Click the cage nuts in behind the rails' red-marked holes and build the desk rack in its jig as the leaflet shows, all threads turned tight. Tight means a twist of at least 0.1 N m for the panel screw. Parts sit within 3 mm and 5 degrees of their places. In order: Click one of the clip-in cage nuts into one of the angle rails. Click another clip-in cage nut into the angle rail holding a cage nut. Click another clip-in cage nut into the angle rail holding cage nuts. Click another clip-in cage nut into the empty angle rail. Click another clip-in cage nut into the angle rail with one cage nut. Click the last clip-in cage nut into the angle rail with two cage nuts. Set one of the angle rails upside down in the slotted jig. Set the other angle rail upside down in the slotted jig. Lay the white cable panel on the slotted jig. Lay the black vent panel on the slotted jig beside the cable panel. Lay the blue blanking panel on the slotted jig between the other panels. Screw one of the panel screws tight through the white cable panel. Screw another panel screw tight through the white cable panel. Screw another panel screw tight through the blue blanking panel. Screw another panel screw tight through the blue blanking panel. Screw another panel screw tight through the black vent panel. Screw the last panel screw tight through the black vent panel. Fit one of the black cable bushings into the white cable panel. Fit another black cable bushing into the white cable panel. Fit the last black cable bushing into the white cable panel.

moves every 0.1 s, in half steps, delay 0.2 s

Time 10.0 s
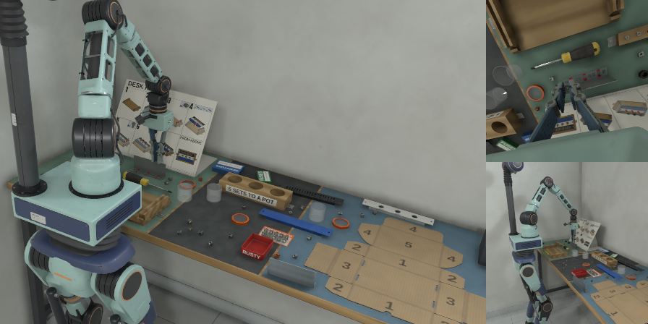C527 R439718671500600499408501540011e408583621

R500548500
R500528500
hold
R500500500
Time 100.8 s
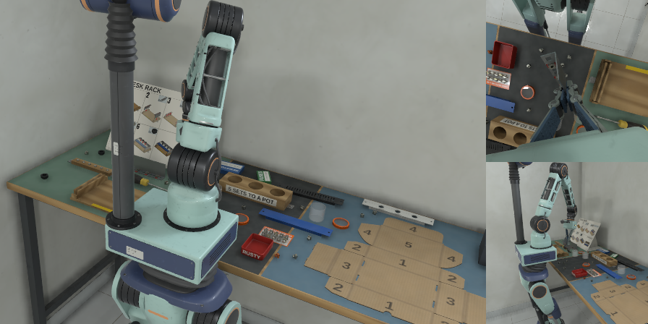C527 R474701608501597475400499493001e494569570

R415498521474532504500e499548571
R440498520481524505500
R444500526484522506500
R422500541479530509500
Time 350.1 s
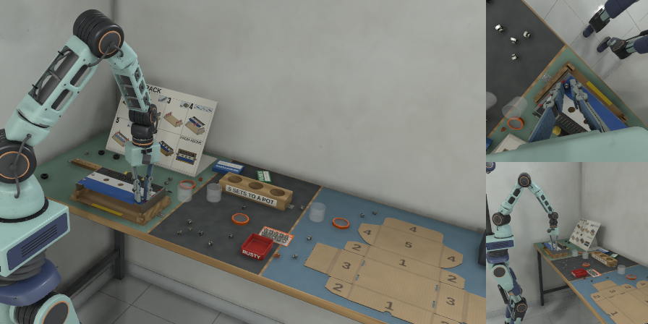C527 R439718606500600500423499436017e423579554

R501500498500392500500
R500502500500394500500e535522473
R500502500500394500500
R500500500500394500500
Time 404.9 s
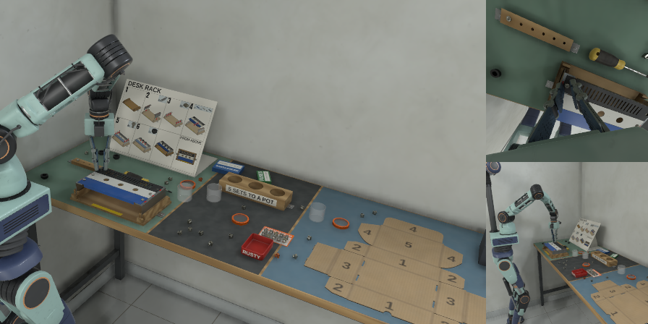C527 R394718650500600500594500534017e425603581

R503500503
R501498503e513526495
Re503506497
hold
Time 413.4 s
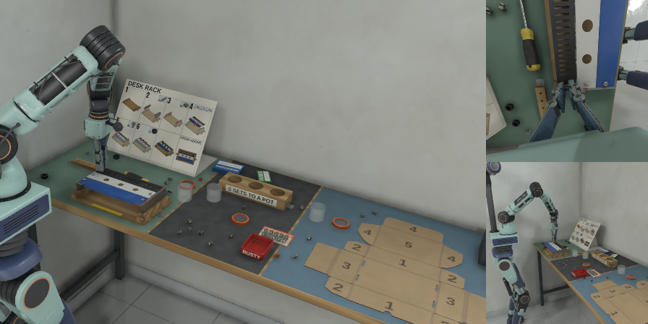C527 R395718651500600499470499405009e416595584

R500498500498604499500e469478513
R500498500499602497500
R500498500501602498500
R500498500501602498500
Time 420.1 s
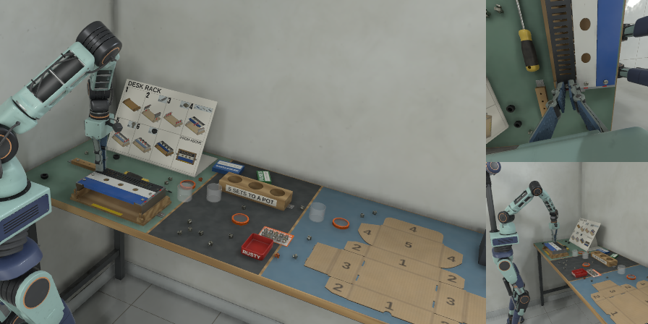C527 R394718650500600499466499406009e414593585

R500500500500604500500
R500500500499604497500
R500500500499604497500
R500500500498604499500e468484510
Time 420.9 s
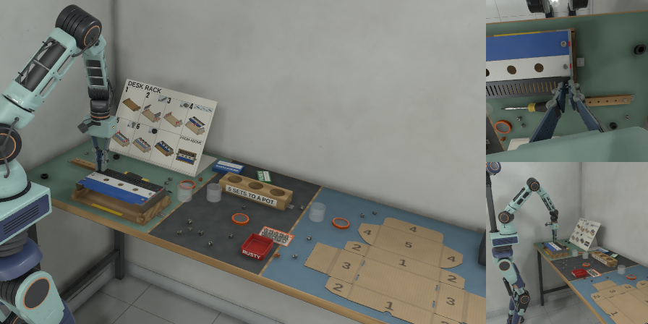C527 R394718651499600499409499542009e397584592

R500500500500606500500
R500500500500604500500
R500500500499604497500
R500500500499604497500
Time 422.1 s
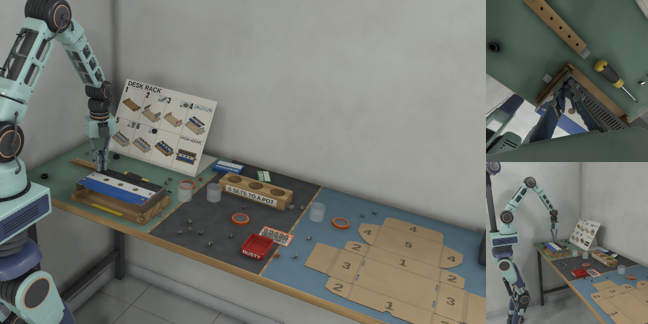C527 R394719651499600500589501546009e378580599

R500500500500560500500
hold
hold
hold
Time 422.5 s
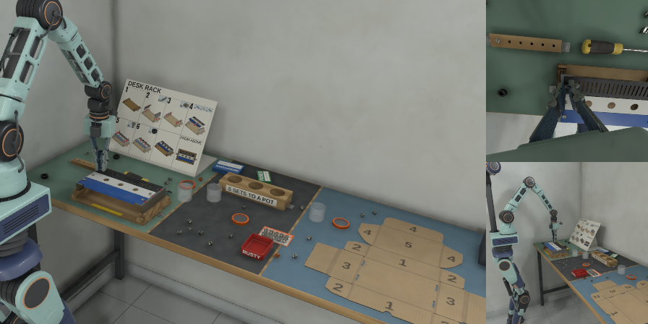C527 R394719651499600500600501492009e371580601

R500498500500484500510
R500496500500464500508
R500498500500436500500
R500500500500410500500
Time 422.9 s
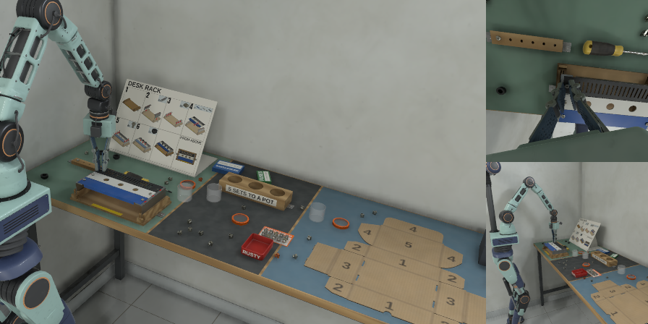C527 R394718651500600500600500500016e371580601

R502500501499396502500
R502500501499394502500
R500500500499394502500e540502487
R498500499502394501500
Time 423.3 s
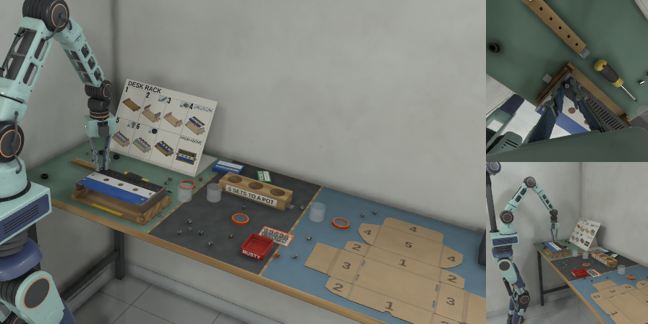C527 R394718651499600500572501569017e378580599

R500500500502394501500
R500500500499394502500
R500500500499396502500
R500500500499394502500
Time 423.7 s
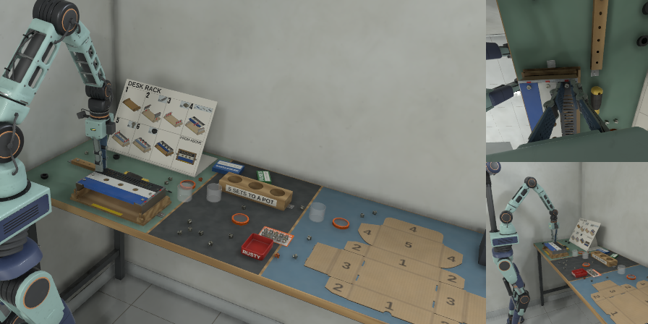C527 R394718651499600500511500599017e384580596

R501500498499396502500e538510486
R500500500501396503500
R500502500502394501500
R498500499500394500500
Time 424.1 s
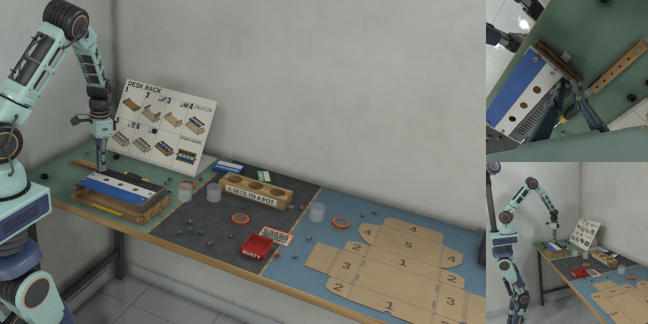C527 R394718651499600499437500578017e391582594

R498500499499394502500e540516487
R502500501499394502500
R503500499502396501500
R500500500502396501500
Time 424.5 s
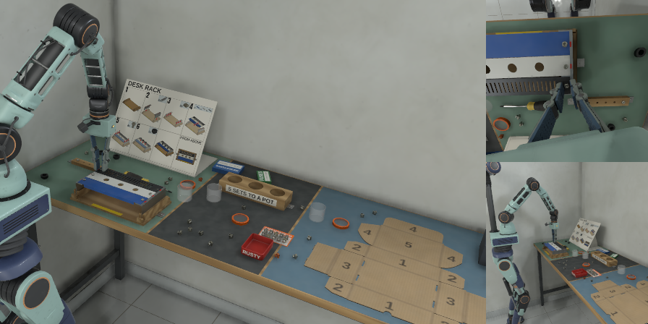C527 R394718651499600499400499509017e399584591

R500502500499394502500e540522487
R500502500499396502500
R500500500500396500500
R500500500500394500500e537524485
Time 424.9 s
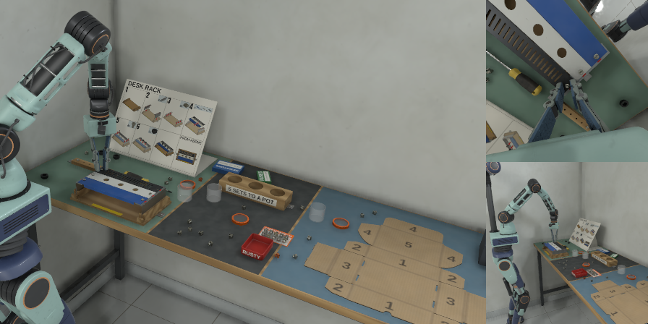C527 R395718651500600499423499436017e406588588

R500502500499394502500
R500500500501396503500
R500500500502396501500
R500500500500398500500e533528488
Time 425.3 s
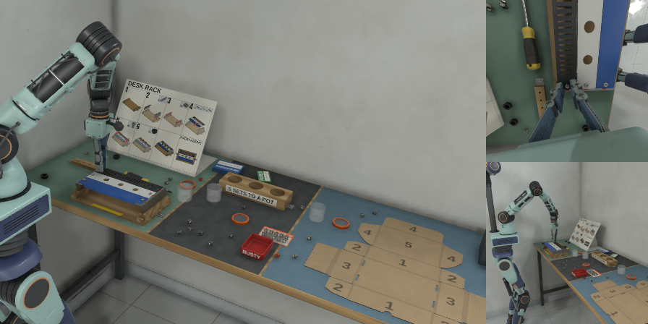C527 R395718651500600499491499400017e414594585

R500502500500422500500
R500502500500450500500
R498502499500476500500
hold
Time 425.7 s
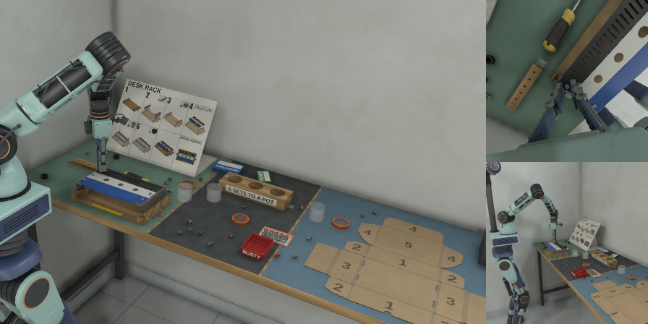C527 R395718650500600499556499417017e421599583

hold
hold
R500500500500516500483
R500500500500536500500
R500500500500566500500
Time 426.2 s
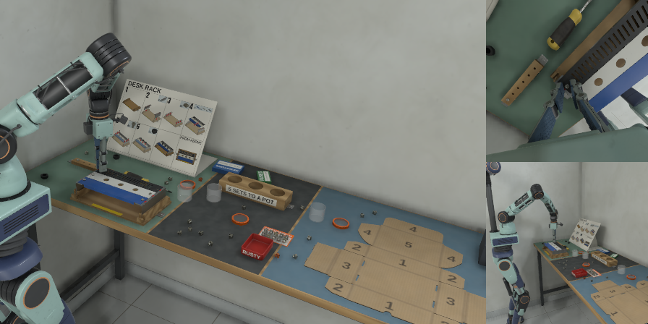C527 R395718650500600499558499419017e421600583

R500500500500592500500e476478510
R500500500498602499500
R500500500498606499500
R500500500499606497500
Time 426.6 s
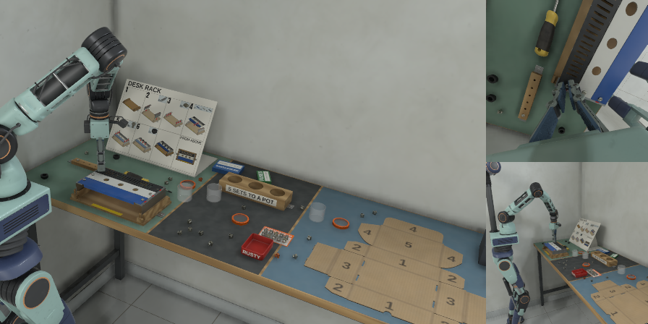C527 R394718650500600499516499401009e418596584

R500498500499606497500e465476511
R500498500499606497500
R500498500501606498500
R500498500501606498500
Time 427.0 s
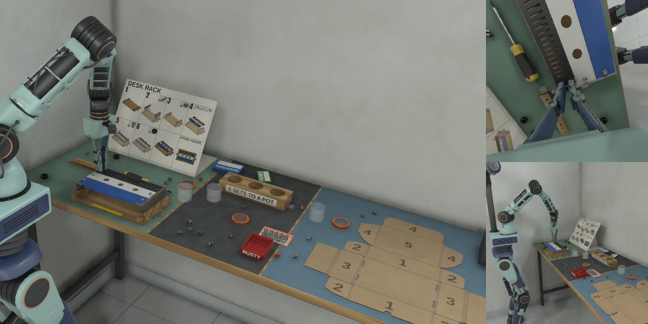C527 R394718650500600499441499419009e410590587

R500498500498608499500
R500498500498606499500e470486514
R500498500499606497500
R500498500501606498500
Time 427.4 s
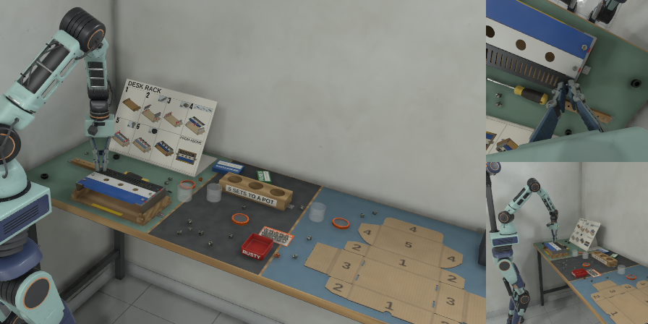C527 R394719650499600499401499486009e402586590

R500498500500606500500
R500498500498604499500
R500498500499606497500
R500498500499608497500e468490510
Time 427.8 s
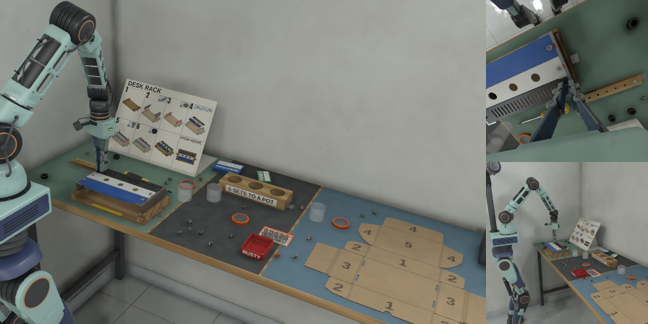C527 R394719650499600499420499561009e395583592

R502498501499606497500
R502498501500606500500
R500498500501608498500
R500498500499608497500
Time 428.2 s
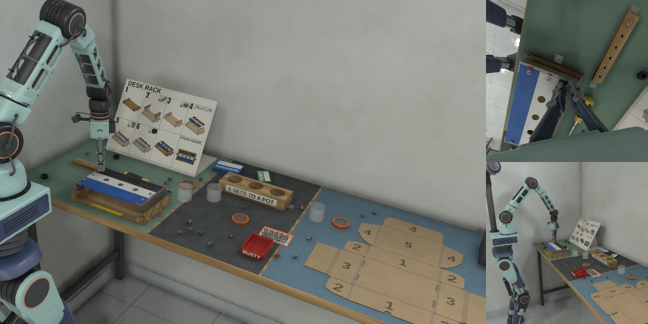C527 R394719651499600499497501600009e386581596

R500498500498606499500
R500498500500606500500
R500498500499608497500e469498511
R500498500499606497500
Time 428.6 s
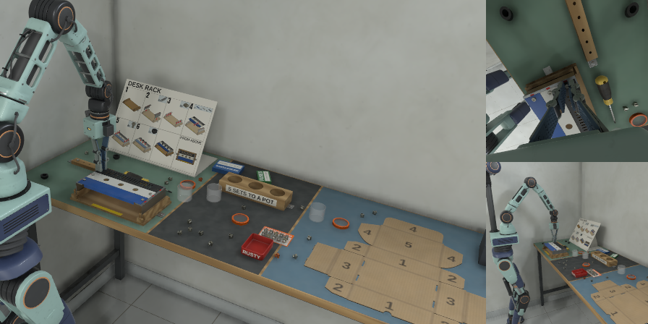C527 R394719651499600500562501578009e380580598

R500500500499602497500
R501500498501574498500
R501500498500544500500
R501500498500520500500
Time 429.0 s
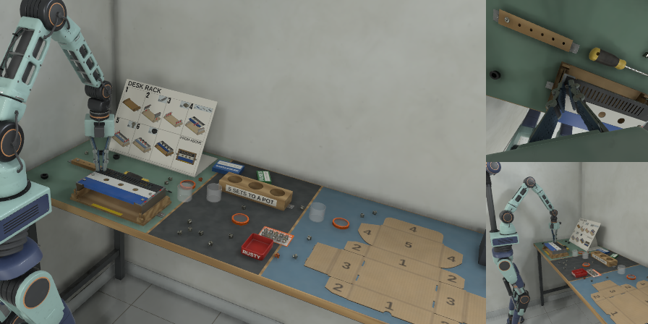C527 R394719651500600500599500512009e373580601

hold
hold
R500500500500500500511
hold
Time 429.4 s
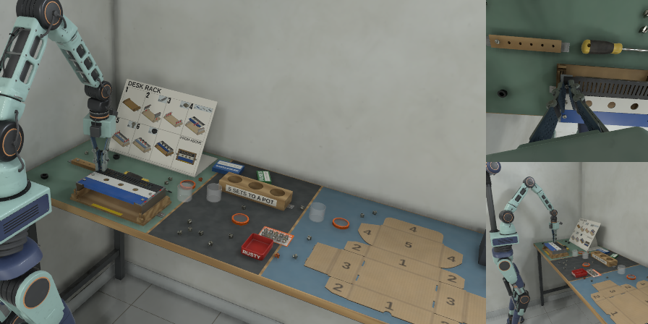C527 R394719651500600500600500492009e371580601

hold
hold
R500498500
R500492500
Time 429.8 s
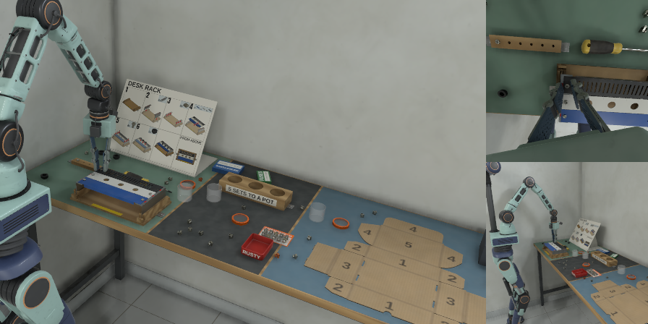C527 R394718651500600500600500492020e371580601

R500486500
hold
R500496500
hold
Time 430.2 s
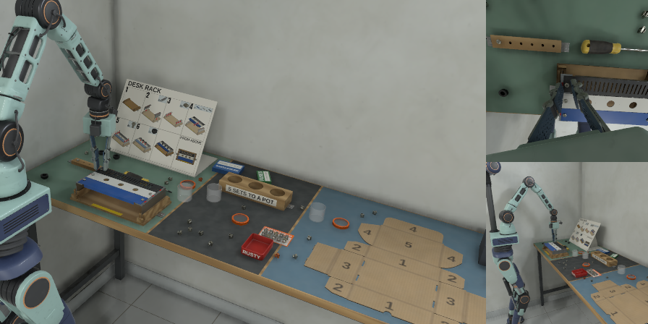C527 R394717651500600500600500492020e370579600

hold
R496490505500484500500
R491482511500464500500
R485484520500440500500
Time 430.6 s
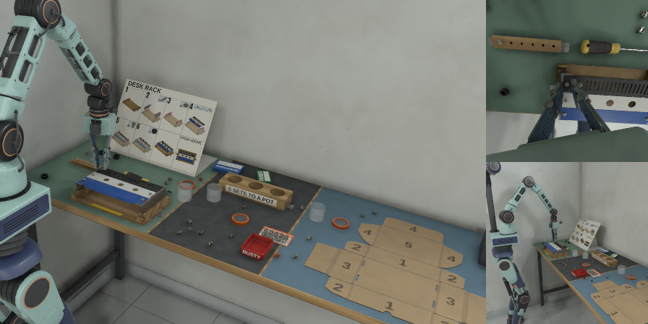C527 R394716651500600500600500493020e370579600

R478492526500420500500
R475498529498406499500
R474500530500400500500
R472500530499398502500e526512504
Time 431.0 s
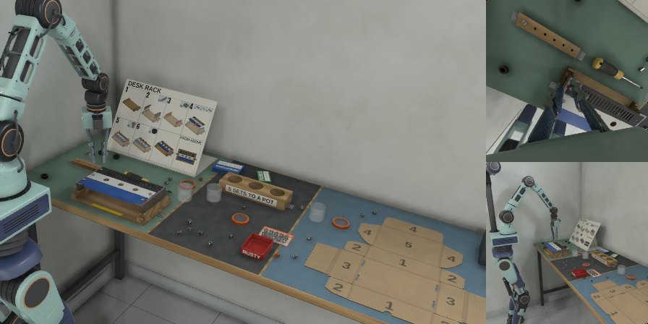C527 R391713655500600500591500541020e371578599

R475500529499402502500e526512504
R477500529500408500500e521512507
R478500526502422501500
R484500517502442501500
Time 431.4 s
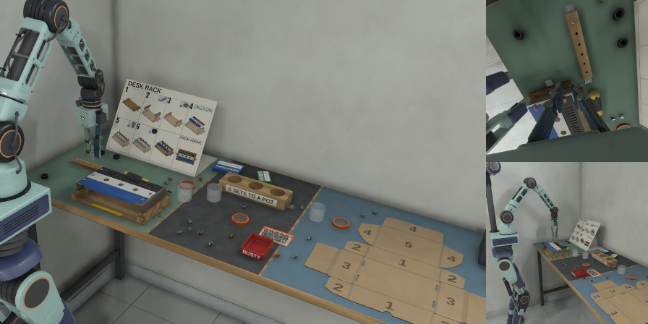C527 R385713662500600499539501592020e376580601

R491502511500460500500
R492500510500466500500
R491500511499462502500
R487500516499444502500
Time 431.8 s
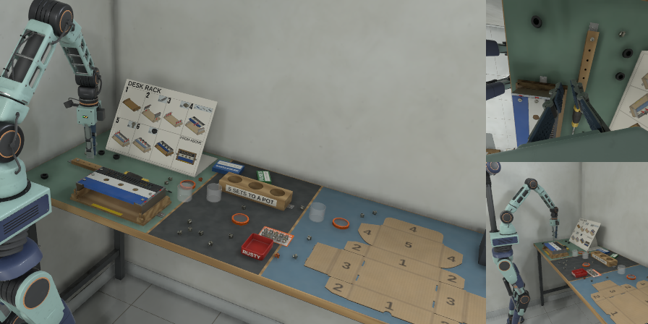C527 R382713665500600500498500600020e378582602

R479500524500424500500
R475500529500410500500
R476500527500408500500
R479502524500422500500e524520510
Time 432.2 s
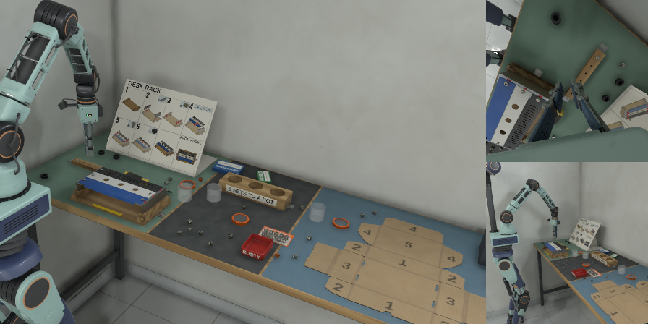C527 R378713669500600500453500588020e381585603

R483500519500440500500e520516508
R489500515501456503500
R491500511499464502500
R491500511500460500500
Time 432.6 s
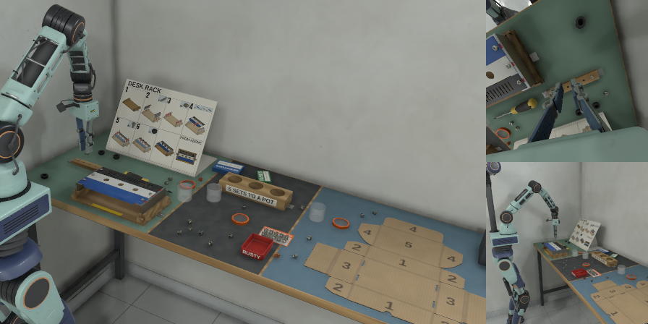C527 R374713674500600500413500549020e386589606

R485500515500448500500
R480500522500428500500
R475502529500410500500
R474502530500402500500
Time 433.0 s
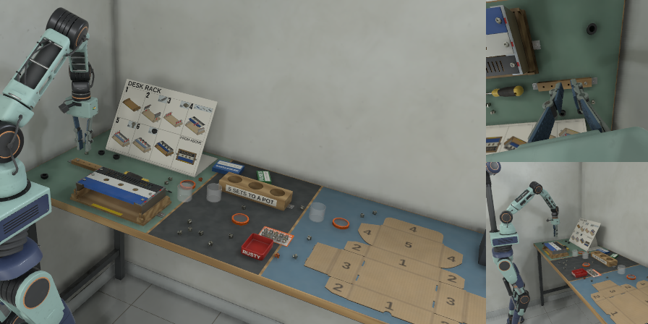C527 R371713677500600499402500519020e387591608

R474500530500400500500e520536519
R474502530500400500500
R475508529500402500500
R477526525499416502500
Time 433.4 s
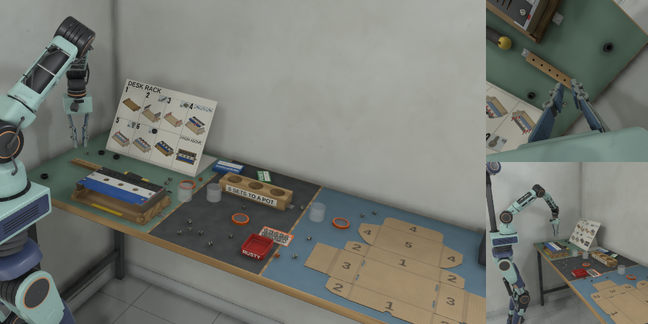C527 R365713684501600499420500441020e391600613

R482544518499436502500
R490558513502460501500
R495556507503482499500
R498536499500494500500
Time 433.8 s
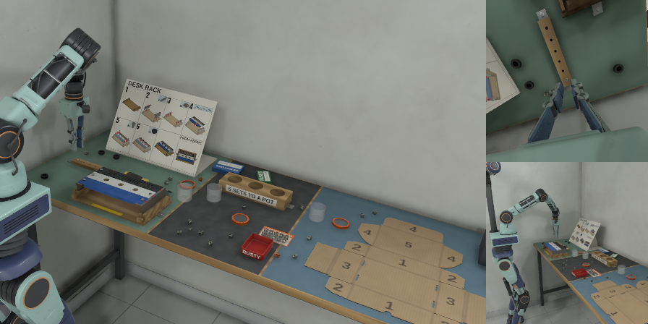C527 R361720688500600499455499411020e392607617

R498512499
hold
R500500500
hold
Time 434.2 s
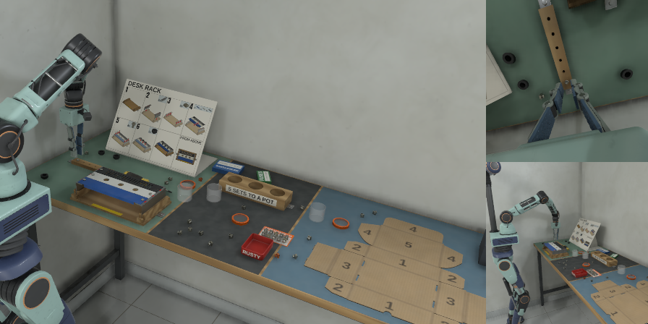C527 R361726689500600499460499409020e392612620

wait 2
R503512499502500501497
R503522499
R503528499
R502524501
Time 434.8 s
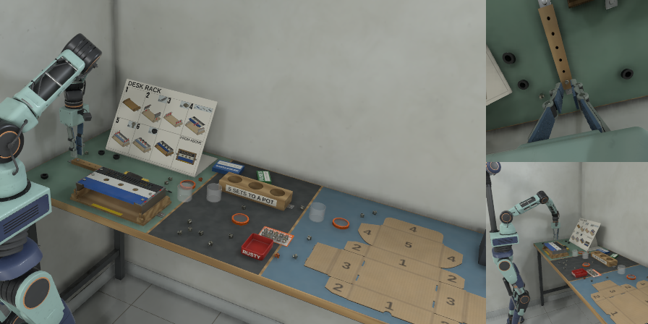C527 R361727689500600500459500409020e392612620

R502514501e506510502
Re506506500
hold
hold
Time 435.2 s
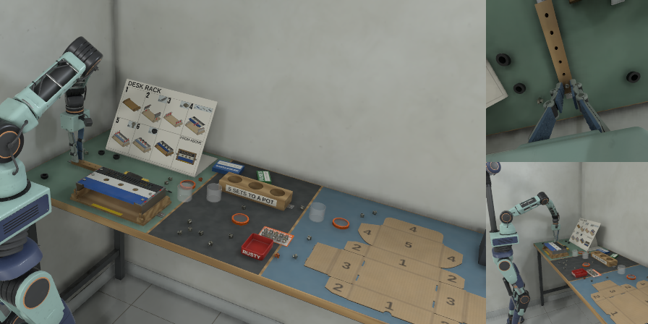C527 R362732689500600500459500409017e393615621

R500506500501500498491
R500506500501500498491
R502506501500500500483
hold
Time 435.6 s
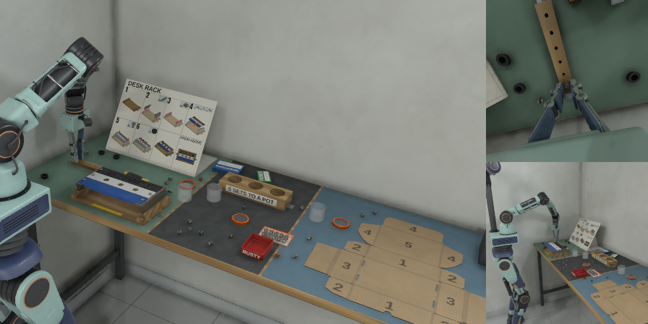C527 R362732689500600500459500409016e393614621

hold
hold
hold
hold
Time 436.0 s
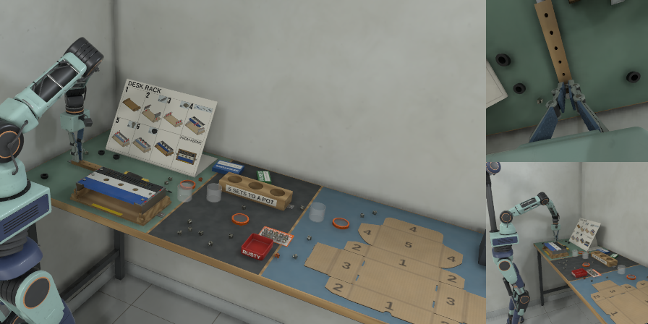C527 R362732689500600500459500409009e393615621

R502470501
R505436498500498500500
R525414482500486500500
R549418462500474500500
R573448444500462500500e558458433
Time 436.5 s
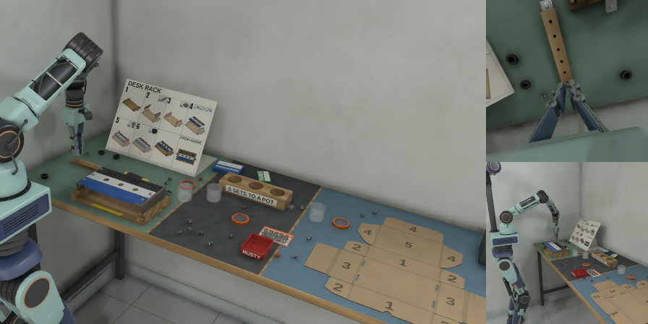C527 R363723688500600501461501408009e393610619

R591478432497454501500
R600496427497450501500
R595500429498450499500
R574502442498460499500
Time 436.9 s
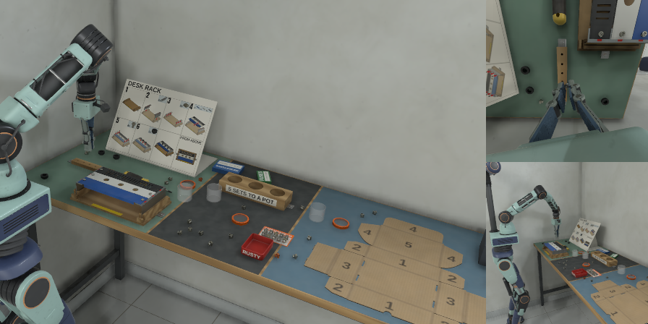C527 R379713676500600501490501401009e404601605

R556500459498470499500
R549500466498474499500e531502461
R554502460500472500500e534504456
R570502447500464500500e538502440
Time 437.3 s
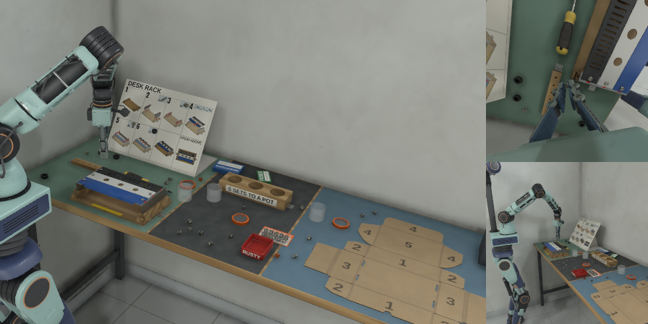C527 R396713663500600500520500402009e416598590

R583500437500458500500e541502428
R575498445500462500500
R560500456498470499500
R550502464498474499500
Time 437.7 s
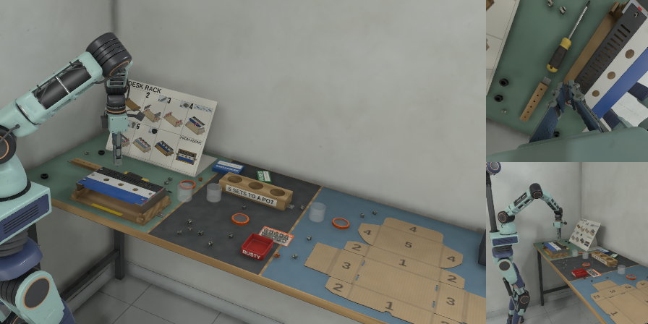C527 R410713653500600501544501410009e422598579

R551502461498472499500
R570500447500464500500
R586500434500454500500e531518422
R595500429500450500500e531526415
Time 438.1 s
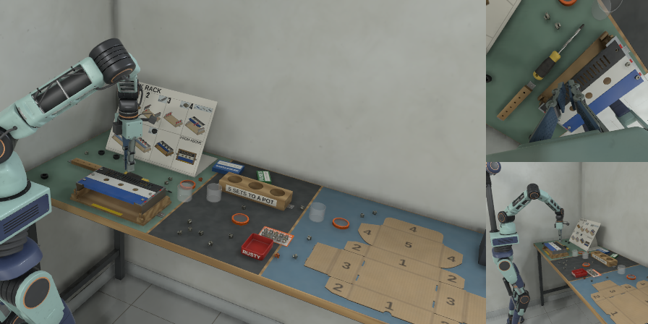C527 R422713644500600500562500422009e427599569

R597502430500450500500
R579506440498458499500
R559510457498470499500
R531508478498484499500
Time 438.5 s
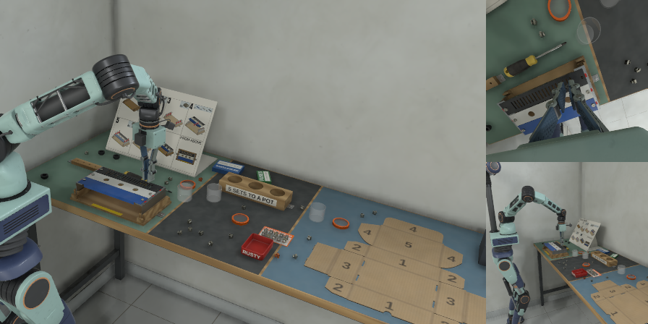C527 R442714629499600501586501448009e433604552

hold
hold
hold
R500502500
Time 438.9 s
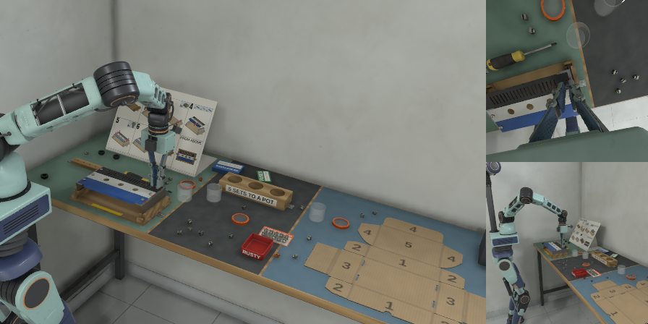C527 R448715625499600500590500457009e434606547

hold
hold
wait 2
R502500505
R504502510
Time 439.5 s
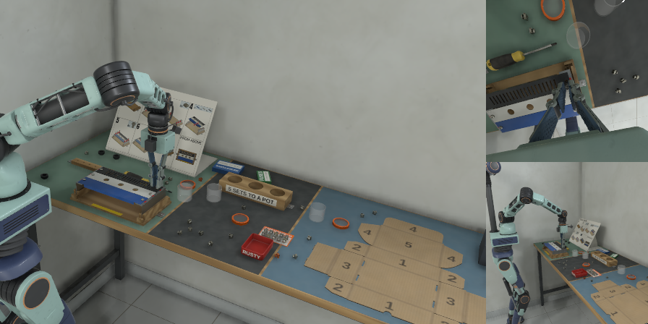C527 R448715625500600500590500457009e434606547

R503508508500498500500
R501510503
R500506500
hold
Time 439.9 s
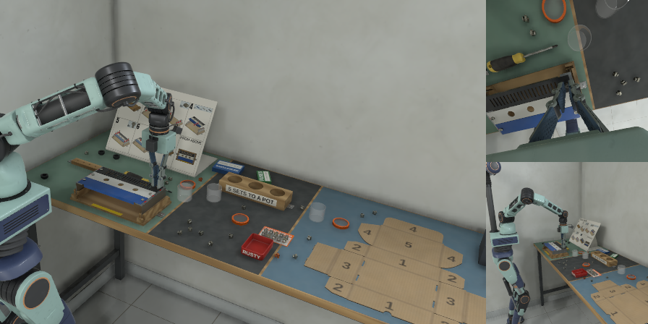C527 R448716626499600500591500458009e435607548

hold
R500504500
R500508500
hold
hold
